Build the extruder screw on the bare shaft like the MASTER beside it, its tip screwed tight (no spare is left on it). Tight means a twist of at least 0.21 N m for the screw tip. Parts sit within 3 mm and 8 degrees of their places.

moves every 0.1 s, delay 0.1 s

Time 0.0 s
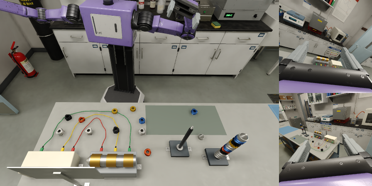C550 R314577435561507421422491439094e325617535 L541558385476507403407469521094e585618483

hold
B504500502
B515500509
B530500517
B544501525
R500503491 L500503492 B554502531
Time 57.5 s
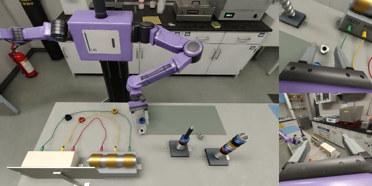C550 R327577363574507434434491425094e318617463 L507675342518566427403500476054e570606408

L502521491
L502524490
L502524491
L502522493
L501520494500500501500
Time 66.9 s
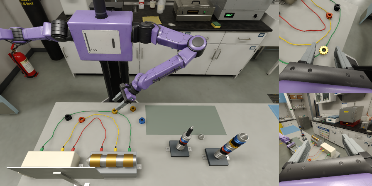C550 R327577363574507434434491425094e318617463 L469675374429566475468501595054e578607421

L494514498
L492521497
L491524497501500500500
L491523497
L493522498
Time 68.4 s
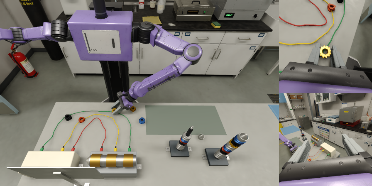C550 R327577363574507434434491425094e318617463 L464688372429566476468500595032e573614413

hold
L500489500
L502478499
L508464495500497500500e512484515
L518456491500494500500
L531455483499490500500
L544459477499486501500
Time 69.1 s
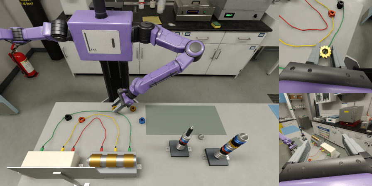C550 R327577363574507434434491425094e318617463 L466679371429566474465500594032e576609416

L552463472499483501500
L556465471500482501500
L557466470500482500500
L557466470500482500500
L558466470500481500500
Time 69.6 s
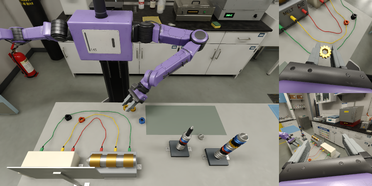C550 R327577363574507434434491425094e318617463 L486664361436565459446500584032e583606435

L558466471500481500500
L559466471500481500500
L559466471500482500500
L559465471500482500500
L559465472500482500500
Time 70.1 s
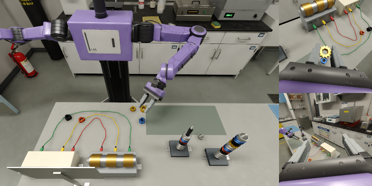C550 R327577363574507434434491425094e318617463 L510650350449565444426500567032e585607449

L559465472500481500500
L559465473500481500500
L559465473500481500500
L559465473500481500500
L558466473500481500500
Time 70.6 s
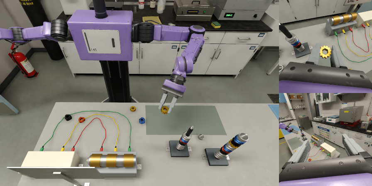C550 R327577363574507434434491425094e318617463 L534636339464565433412500547032e586608453

L556467474500481500500
L548472478500484499500
L537477483500488499500
L522486490
L511493495499496500500
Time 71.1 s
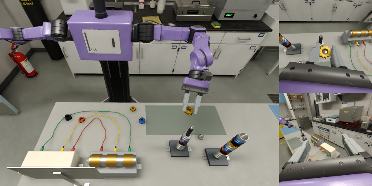C550 R327577363574507434434491425094e318617463 L555624330481566427403500525032e585606449

L504497498
hold
hold
hold
L497500490
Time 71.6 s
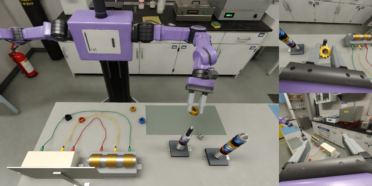C550 R327577363574507434434491425094e318617463 L558622328484565426402500522032e585605449

L494500478
L491501466501500500500
L490502460
L492507467
L494513477
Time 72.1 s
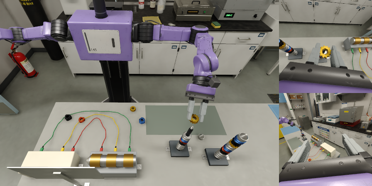C550 R327577363574507433434491425094e318617463 L555623318483566427402499522032e584601440

L497518489
L499521496
L500525499
L500528500
L500533500
